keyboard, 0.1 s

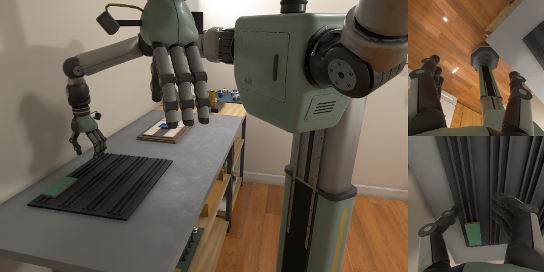R -434 450 1046, 4 100 0, 97 -4 -25, 64, tips 0 -42 145, 23 40 147, 0 40 147, -23 40 147. L -52 113 458, 0 100 0, -42 0 91, 126, tips 0 76 145, 23 -74 147, 0 -74 147, -23 -74 147. Base. Camera 537, 0 35 94, 100 0 0

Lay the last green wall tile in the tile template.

R> a10 s26
